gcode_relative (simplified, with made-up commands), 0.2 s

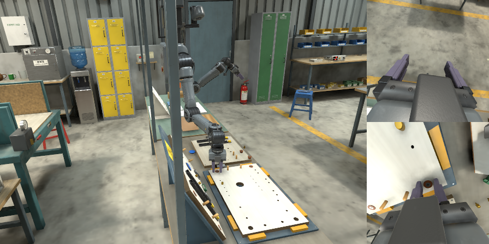R 134 -701 38, 0 0 -100, -97 23 0, 31. L 640 277 355, 69 7 -72, 2 -100 -7, 94. Base. Camera -220 -1851 821, 14 92 -37, 99 -16 -4

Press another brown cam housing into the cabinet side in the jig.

T1 G91 G1 X0.1 Y0.1 Z1.7 A0.0 B0.0 C0.0 S37.0
